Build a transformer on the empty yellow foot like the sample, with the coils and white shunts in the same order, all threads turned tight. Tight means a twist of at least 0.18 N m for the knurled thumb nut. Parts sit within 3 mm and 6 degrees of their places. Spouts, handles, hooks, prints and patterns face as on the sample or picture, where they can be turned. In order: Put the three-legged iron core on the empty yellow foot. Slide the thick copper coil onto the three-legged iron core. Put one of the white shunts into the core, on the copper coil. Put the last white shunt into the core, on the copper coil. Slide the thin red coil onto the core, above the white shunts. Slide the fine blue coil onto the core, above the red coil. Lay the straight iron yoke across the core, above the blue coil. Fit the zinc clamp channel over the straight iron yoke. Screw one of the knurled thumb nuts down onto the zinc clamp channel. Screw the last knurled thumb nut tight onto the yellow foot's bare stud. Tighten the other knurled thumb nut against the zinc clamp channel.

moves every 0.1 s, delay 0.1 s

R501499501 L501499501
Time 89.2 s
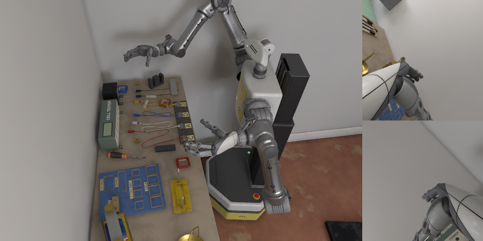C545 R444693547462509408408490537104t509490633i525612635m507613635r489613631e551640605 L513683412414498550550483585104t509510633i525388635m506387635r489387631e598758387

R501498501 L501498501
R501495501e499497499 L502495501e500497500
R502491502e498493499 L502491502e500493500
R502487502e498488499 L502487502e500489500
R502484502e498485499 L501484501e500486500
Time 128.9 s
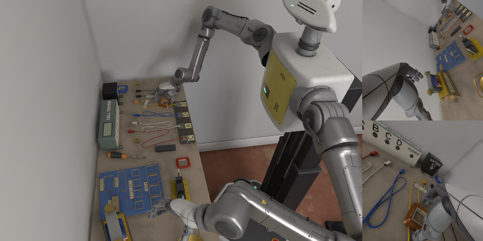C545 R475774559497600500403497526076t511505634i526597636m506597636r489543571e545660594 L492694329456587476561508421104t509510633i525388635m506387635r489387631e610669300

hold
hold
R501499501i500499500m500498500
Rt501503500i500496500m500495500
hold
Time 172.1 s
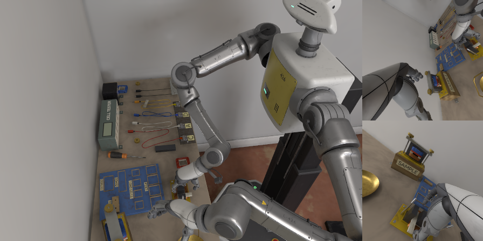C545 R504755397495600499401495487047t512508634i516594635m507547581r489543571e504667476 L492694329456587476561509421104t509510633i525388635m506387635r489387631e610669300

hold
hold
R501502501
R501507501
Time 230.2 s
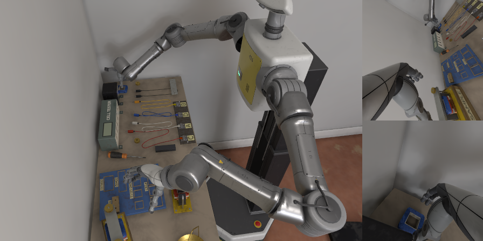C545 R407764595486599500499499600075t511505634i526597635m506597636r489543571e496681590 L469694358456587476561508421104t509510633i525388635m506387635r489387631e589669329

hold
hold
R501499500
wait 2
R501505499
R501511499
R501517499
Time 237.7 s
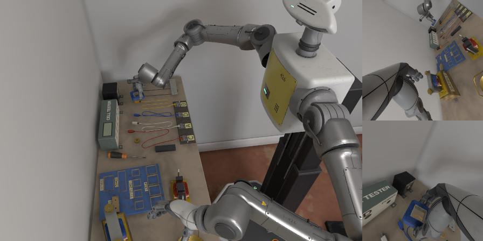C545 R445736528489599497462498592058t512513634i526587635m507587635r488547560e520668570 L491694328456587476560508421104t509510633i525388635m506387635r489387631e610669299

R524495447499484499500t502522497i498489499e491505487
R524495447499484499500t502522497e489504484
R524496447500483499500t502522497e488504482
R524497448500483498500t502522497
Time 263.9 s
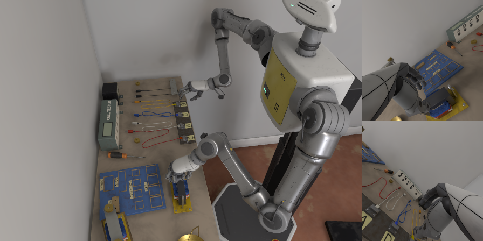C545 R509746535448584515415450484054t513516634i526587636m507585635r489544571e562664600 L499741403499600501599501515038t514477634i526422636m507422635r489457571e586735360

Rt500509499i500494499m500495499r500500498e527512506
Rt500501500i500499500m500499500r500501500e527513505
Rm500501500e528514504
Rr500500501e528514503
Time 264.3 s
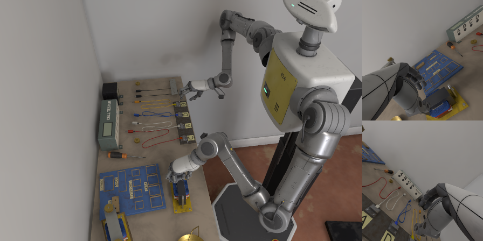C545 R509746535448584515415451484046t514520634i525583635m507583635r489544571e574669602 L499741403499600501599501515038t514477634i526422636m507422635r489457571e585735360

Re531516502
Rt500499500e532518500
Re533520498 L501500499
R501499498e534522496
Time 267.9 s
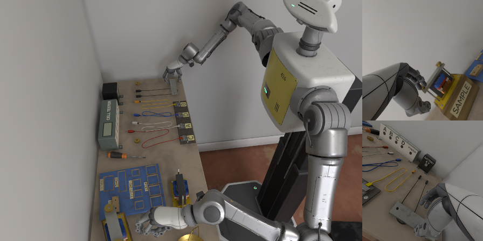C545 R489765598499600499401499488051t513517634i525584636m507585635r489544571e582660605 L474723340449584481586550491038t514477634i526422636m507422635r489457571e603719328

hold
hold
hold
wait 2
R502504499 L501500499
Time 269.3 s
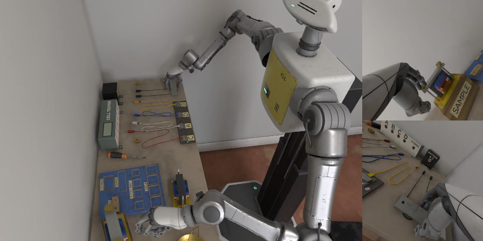C545 R489775597499600499401499488051t513517634i525584636m507585635r489544571e582670604 L474723340449584481586550491038t514477634i526422636m507422635r489457571e603719328

Rt500502500i500498500m500498500
Rt501505500i500495500m500495500
Ri500495500
Ri500495500m500495500
Rt501504500i500495500m500495500
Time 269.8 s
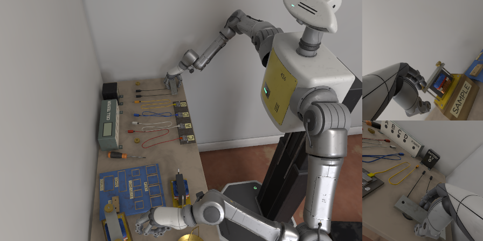C545 R489775597499600499401499488044t514520634i525580636m507580635r489544571e582670604 L474723340449584481586550491038t514477634i526422636m507422635r489457571e603719328

Ri500495500m500495500
Rt501504500i500495500m500495500
Rt501504500i500494500m500495500
Rt500501500i500499500m500499500
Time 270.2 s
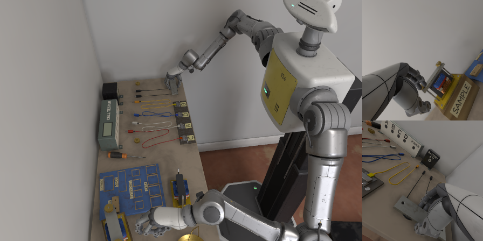C545 R489775597499600499401499488037t514521634i525574636m507575635r489544571e582670604 L474723340449584481586550491038t514477634i526422636m507422635r489457571e603719328

Rt501510499i500496499m500497499r500500499
Rt501519496i499493497m500493497r500500497
Rt502524494i499489497m499490496
Rt502523494r500500497
Rt502524494i499488497m499489496r500500497
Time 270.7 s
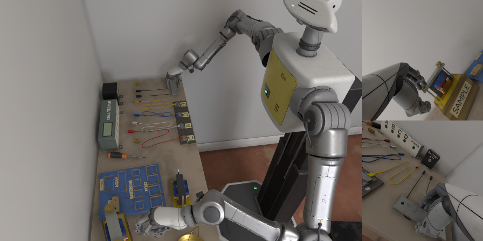C545 R489775597499600499401499488034t514523634i526573635m507574635r489544568e582670604 L474723340449584481586550491038t514477634i526422636m507422635r489457571e603719328

Rt502523494r500500497
Rt502523494i498488497r500500497
Rt502523494r500501497
R501498500t502523494r500501497
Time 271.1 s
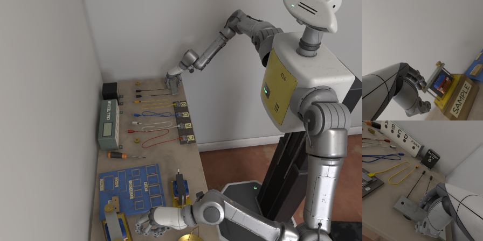C545 R489775597499600499401499488033t514523634i526573635m506573635r489544565e582670604 L474723340449584481586550491038t514477634i526422636m507422635r489457571e603719328

R501491500t502523494r500501497
R501480499t502523494m500489496r500501498
R501463499t502523494r500501498
R502448499t501523494r500502499
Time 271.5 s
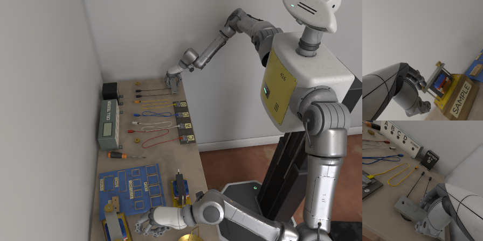C545 R489771597499600499401499488033t514524634i525573635m507573635r489545561e583663605 L473723341449584480586550491038t514477634i526422636m507422635r489457571e603719328

R502441498t501523494
R502442495t501523494
R502448482t501523494
R503457467t501523494
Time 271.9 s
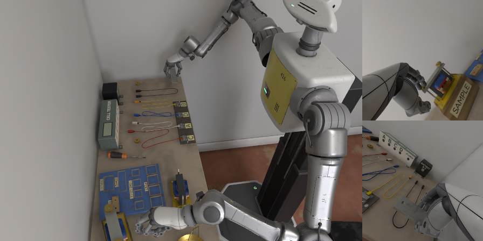C545 R489747596498600500401498489033t514524634i525573635m507573635r489547560e583641606 L474723340449584481586550491038t514477634i526422636m507422635r489457571e603719328

R504472453t501523494
R505485445t501523494
R505492442t501523494
R505494441t501523494
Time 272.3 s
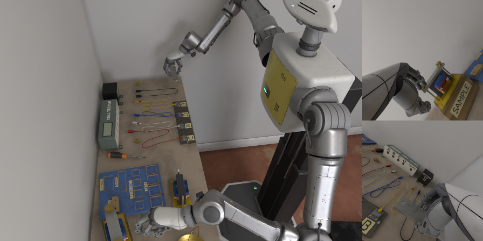C545 R490738576499600500401499489033t514524634i525573635m507573635r489547560e584639606 L474723340449584481586550491038t514477634i526422636m507422635r489457571e603719328

R505494441t501523494
R505494442t501523494
R504494441499499500500t501523494
R504494441t501523494
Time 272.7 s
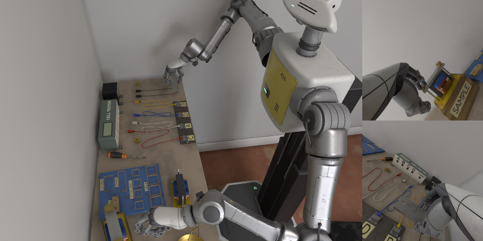C545 R491736552498600500401498489033t514524634i525573635m507573635r489547560e580652606 L474723340449584480586550491038t514477634i526422636m507422635r489457571e603719328

R504494441t501523494e477544491
R504494442t501523494e472546486
R504495442500499500500t501523494e468550480
R505496442t501523494e465551474
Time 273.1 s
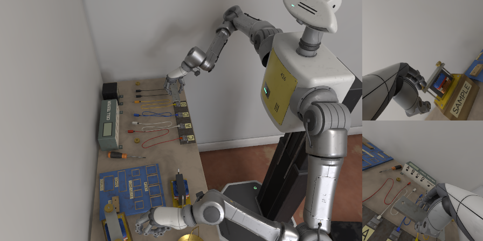C545 R492734528498600499401498488033t514524634i525573635m507573635r489547560e570672600 L474723340449584480586550491038t514477634i526422636m507422635r489457571e603719328

R505496441t501523494e462550469
R504496442t501523494e461548463
R504498442t501523494e460545457
R505499442t501523494e460540452
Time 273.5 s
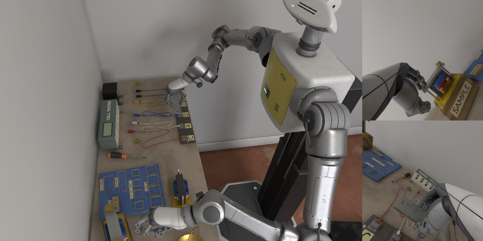C545 R494733503498600499401498488033t514524634i525573635m507573635r489547560e554693586 L474723340449584480586550491038t514477634i526422636m507422635r489457571e603719328

R505500442t501523494e461536448
R504500442t501523494e464532445
R504501442t501523494e467528443
R505502442t500523494e471523441
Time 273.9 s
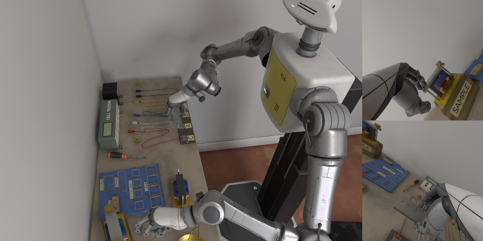C545 R495733478498600499401498487033t514524634i525573635m507573635r489547560e539707563 L474723340449584481586550491038t514477634i526422636m507422635r489457571e603719328

R505503443t500523494e476519442
R504503444500499500500t500523494e479515442
R505503443t500523494e482512442
R505503443t500523494e485509442
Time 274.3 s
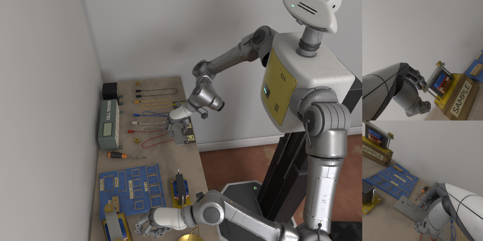C545 R496735454499600500401499487033t514524634i525573635m507573635r489547560e530714538 L474723340449584481586550491038t514477634i526422636m507422635r489457571e603719328

R504503443t500523494e488505443
R504503444t500523494e490503444
R504502444t500523494e493500445
R505503445t500523494e496498446
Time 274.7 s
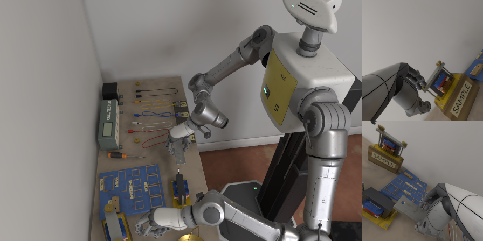C545 R498737429499600500401499487033t514524634i525573635m507573635r489547560e525715514 L474724340449584481586550491038t514477634i526422636m507422635r489457571e603719328

R504503444t500523494e498495447
R504504447t500523494e500494450
R503509460t500523494e503496464
R502513476t500523494e504499480
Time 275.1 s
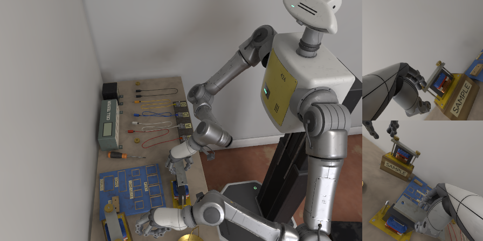C545 R499739406499600501401499487033t514524634i525573635m507573635r489547560e526714493 L474723340449584481586550491038t514477634i526422636m507422635r489457571e603719329

R501511491t500523494
R501506500t500523494
R501503502t500523494
Rt500523494
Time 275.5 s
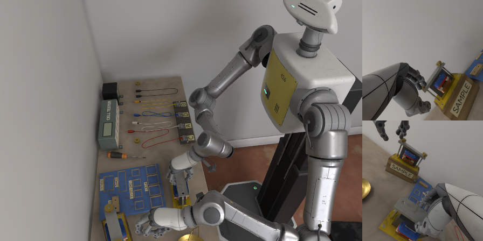C545 R499744401499600500401499487033t514524634i525573635m507573635r489547560e527714492 L474723340449584481586550491038t514477634i526422636m507422635r489457571e603719329

R501500501t500523494
R501500501t500523494
Rt500523494
Rt500523494
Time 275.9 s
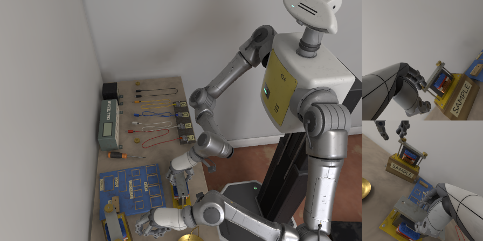C545 R499745401499600500401499487033t514524634i525573635m507573635r489547560e527714492 L474723340449584481586550491038t514477634i526422636m507422635r489457571e603719329

R501499502t500523494
Rt500523494
Rt500523494
Rt500523494
Rt499523494
Rt499523494
Rt499523494
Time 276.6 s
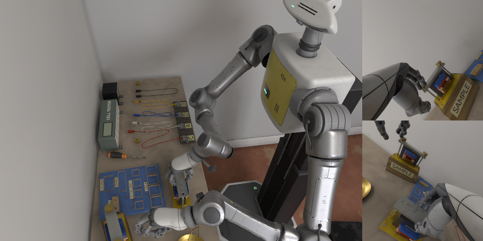C545 R499745401499600500401499487033t514524634i525573635m507573635r489547560e527714492 L474723340449584481586550491038t514477634i526422636m507422635r489457571e603719329

Rt499523494
R500499502t499523494
R500499503t499523494
Rt499523494
R501498502t499523494
R501498502t499523494
Rt499523494
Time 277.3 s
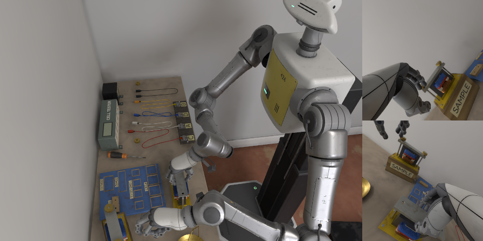C545 R499745402499600500401499487033t514524634i525573635m507573635r489547560e527715492 L474723340449584481586550491038t514477634i526422636m507422635r489457571e603719329

R501499501t499523494
R502502501501500500500t499523494
R502504501t499523494
R501504501t499523494
R501504501t499523494
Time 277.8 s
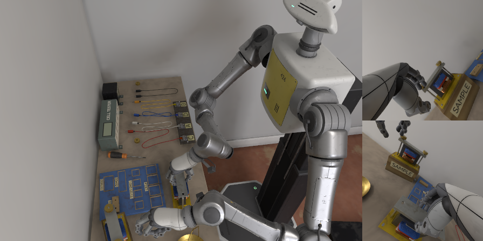C545 R499746402499600501401499487033t514524634i525573635m507573635r489547560e527715492 L474723340449584481586550491038t514477634i526422636m507422635r489457571e603719329

R501505501t499523494
R501505501t499523494
R501504501t499523494
R501504501t499523494
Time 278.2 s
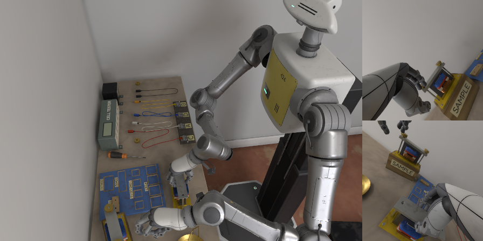C545 R499749402499600501401499487033t514524634i525573635m507573635r489547560e528716493 L474723340449584481586550491038t514477634i526422636m507422635r489457571e603719329

R501504501t499523494
R501504502500501500500t499523494
R501504502t499523494
R501504501t499523494
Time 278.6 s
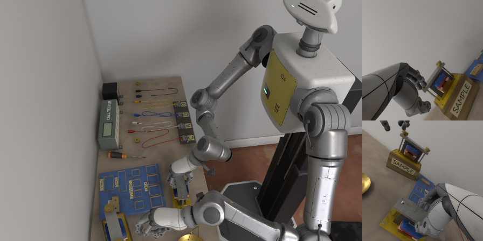C545 R499751402499600501401499487033t514524634i525573635m507573635r489547560e529717493 L474723340449584481586550491038t514477634i526422636m507422635r489457571e603719329

R501504501t499523494
R502504501t499523494
R501504501t498523494
Rt498523494
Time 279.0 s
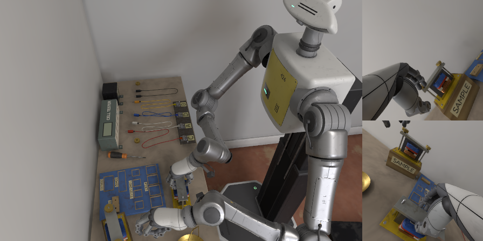C545 R499754402499600501401499487033t514524634i525573635m507573635r489547560e530717493 L474723340449584481586550491038t514477634i526422636m507422635r489457571e603719329

Rt498523494
Rt498523494m500489497
Rt498523494
R501500502t499514497i499493498m500494498
Rt500502500i500499500m499499500
Rt500499500i500501500m499500500
Rm500501500
Rt500499500i500501500
Ri500501500m500501499
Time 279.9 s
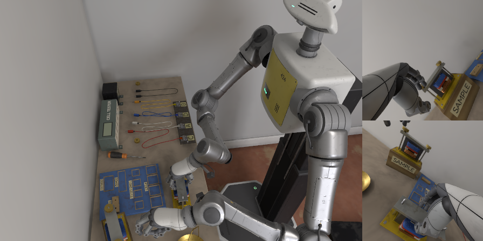C545 R499754402499600501401499487038t514521634i526575636m507575636r489547560e530717493 L474723340449584481586550491038t514477634i526422636m507422635r489457571e603719329

Rt499496500i500504500m500504500
Rt499495500i500507500m500507500r500498504
Rt500497500r500499505
Rt500501500r500499506
R501497501r500499506
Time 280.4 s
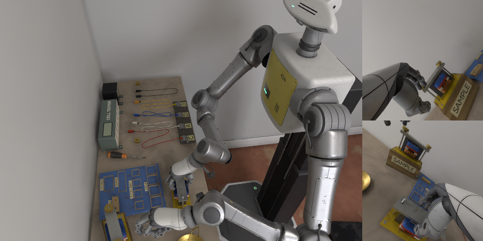C545 R499754402499600501401499487048t513517634i526582636m507582635r489546565e530717493 L474723340449584481586550491038t514477634i526422636m507422635r489457571e603719329

R501492501e495495499
R501485501r500498504
R501477501r500499502
R501474501
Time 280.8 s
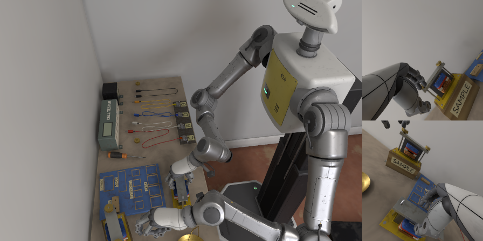C545 R499750402499600501401499487047t513519634i526582636m507582635r489544570e528715492 L474723340449584481586550491038t514477634i526422636m507422635r489457571e603719329

R501478501
R501486501
R501493501
hold
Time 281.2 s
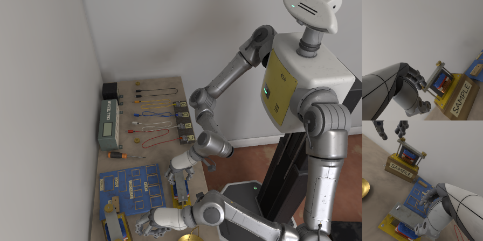C545 R499743402499600501401499487047t513519634i526582636m507582635r489543571e527714491 L474723340449584481586550491038t514477634i526422636m507422635r489457571e603719329

R501499501
hold
Ri500501500
Rt499495501i499507501m499491496
Rt498485502i496518502m498474480
Rt496476500i494525500m499469463
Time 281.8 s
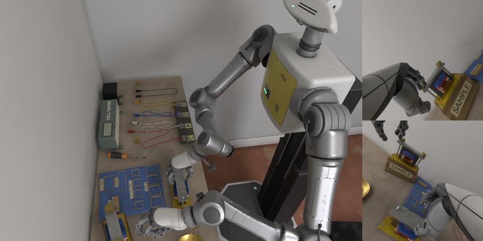C545 R499742402499600501401499487051t512513635i524591637m506570629r489543571e527714491 L474723340449584481586550491038t514477634i526422636m507422635r489457571e603719329

Rt497477497i494521497m501477453
Rt498486497i494511497m501490470
Rm501498484
Rm500500495
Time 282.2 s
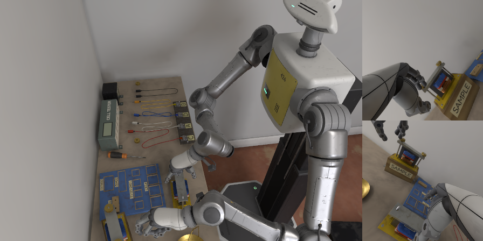C545 R499742402499600501401499487073t509491633i517612634m506547584r489543571e527714491 L474723340449584481586550491038t514477634i526422636m507422635r489457571e603719329

Rm500500497
R500499504t501506501i500498501
R498499511499501502500t501509501i500494501
R494499523499502504500t502511501i500491501e496501520
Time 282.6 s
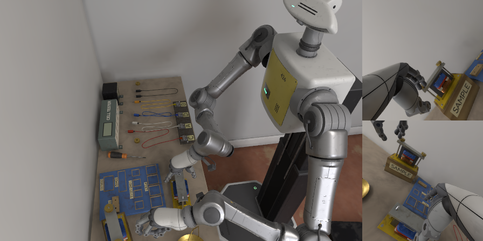C545 R499742403498600500401498488066t510496634i516609635m506547581r489543571e527714493 L474723340449584481586550491038t514477634i526422636m507422635r489457571e603719329

R490500537499503506500t502510500i500491500e495502534
R486500548498504507500t502510500i500491500e498504544
R485500554498505508500t502510500i500490500e501504550
R485500555498505508500t502510500i500490500e502502551
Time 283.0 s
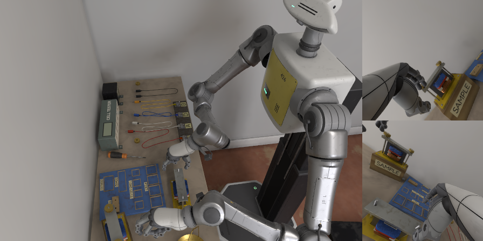C545 R493742421488599498401488494047t512508634i516596636m506547581r489543571e526716511 L474723340449584481586550491038t514477634i526422636m507422635r489457571e603719329

R485500554498505509500t502510500i500489500e504499550
R484500553498505509500t502510500i500489500e507498550
R484500554498505509500t500499500i500497500e509495550
R484501554498505509500t500505499i501493499m500500498r500500499e511493550
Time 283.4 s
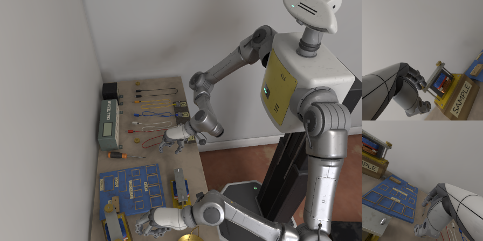C545 R485742444475597496403475501030t513519634i516584636m506547581r489543571e529715533 L474723340449584481586550491038t514477634i526422636m507422635r489457571e603719328

R484501554499505509500t500498500i500498500m500500499r500500501e513492549
R484500554498505508500t500502500i500496500r500500501e515490547
R484500554498505508500t500502500m500500501e516488546
R484501554498506509500t500505499i500494499r500500499e518486544
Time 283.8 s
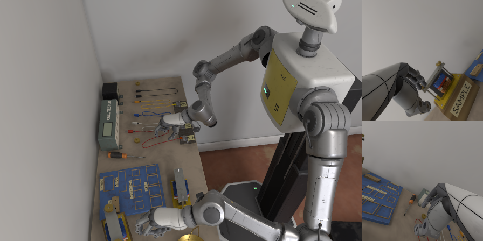C545 R478743466464593496407464509028t513519634i517580635m506547580r489543572e535711553 L474723340449584481586550491038t514477634i526422636m507422635r489457571e603719328

R484501554498506509500t500499500i500499500r500500499e519485542
R484500554498505508500t500501500e519483539
R484501554499505507500t500507499i500494499m500500499e518482536
R484502554499505505500t500500501i499500500m500501500r500500501e517481533
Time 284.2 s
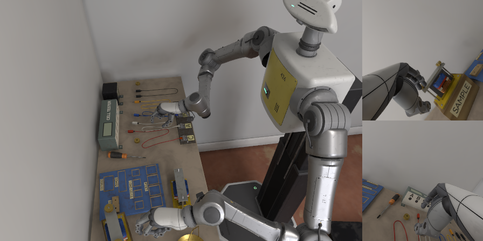C545 R470743489453588497413454517024t514523634i517578635m507547580r489543571e544704570 L474723340449584481586550491038t514477634i526422636m507422635r489457571e603719328

R483503553499505503500t500500501m500500501e516480529
R483503552499505501500m500500501e514479526
R483503552499506500500i500501500e511478523
R483504553499506498500e509478521
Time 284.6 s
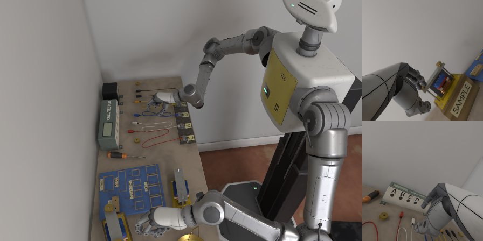C545 R463745511451587499415453524024t514522634i516579635m507547580r489543572e550695582 L474723340449584481586550491038t514477634i526422636m507422635r489457571e603719328

R483504553500505496500e507477518
R483505553500505495500e506477516
R482505552500506493500e502477513
R482505551500506492500e499478510
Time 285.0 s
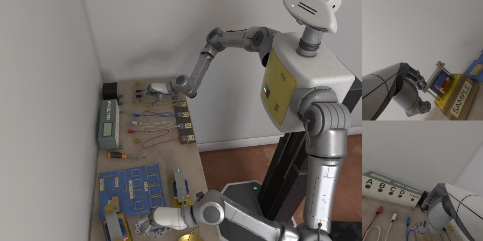C545 R455747533458591502414459531024t514522634i516579635m507547580r489543572e553685589 L474723340449584481586550491038t514477634i526422636m507422635r489457571e603719328

R482506552500505491500e497478508
R482506552500505491500e496480506
R482505552500506491500e494483503
R482505551500506491500e492486501
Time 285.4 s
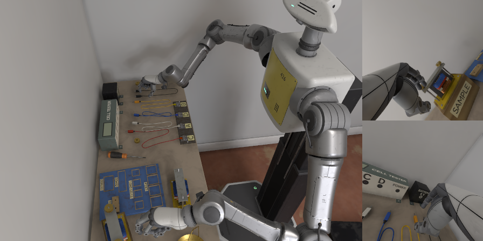C545 R447751555471596504412471538024t514522634i516579635m507547580r489543572e552676592 L474723340449584481586550491038t514477634i526422636m507422635r489457571e603719328

R482505552501505491500e490488499
R482506552501505491500e487491496
R482505552501506492500e485492494
R482506551500506491500e482493491
